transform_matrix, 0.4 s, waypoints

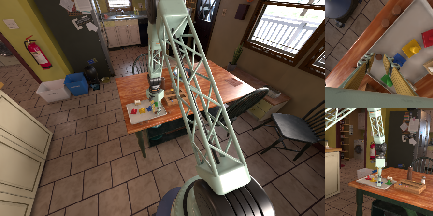R 773 -44 35, 0 0 -100, 82 58 0, 38. Camera 55 180 838, 65 -26 -71, -37 -93 0
matrix: -0.576 0.817 -0.003 0.773 0.817 0.576 0.000 -0.044 0.002 -0.003 -1.000 0.035; gripper: 0.038

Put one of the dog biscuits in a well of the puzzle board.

matrix: -0.576 0.817 -0.002 0.773 0.817 0.576 0.000 -0.044 0.001 -0.002 -1.000 0.035; gripper: 0.024
